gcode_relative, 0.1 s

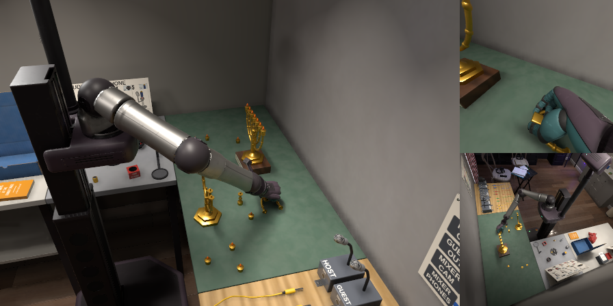R 622 -2 27, -3 44 -90, 100 7 0, 8, tips 15 30 124, 16 63 125, 7 44 66, -10 41 58, -21 40 53. Base. Camera 205 -1036 1024, 20 79 -58, 97 -24 0

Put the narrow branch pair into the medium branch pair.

G91 G1 X-0.2 Y-0.3 Z5.2 A0.0 B0.0 C0.0 S0.0
